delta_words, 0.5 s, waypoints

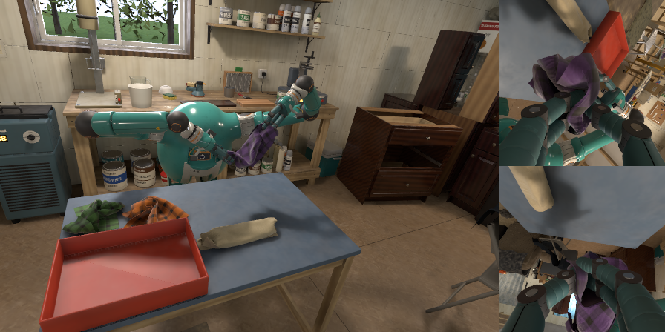R -24 455 921, 77 60 20, -41 22 89, 0, tips 0 -5 146, 12 1 146, -12 6 148. L 102 344 1008, -60 66 -45, -26 -69 -67, 0, tips 0 9 146, 12 -4 148, -12 -4 147. Base. Camera 689, 5 46 89, 99 -11 0

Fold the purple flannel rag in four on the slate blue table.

R left 12 up 33 tipnear 10 cw 4 tipleft 12t500524486i500485491m500480490 L right 9 down 33 away 3 tipaway 9 ccw 7 tipleft 10t500479488i500518491m500515493 B500500500
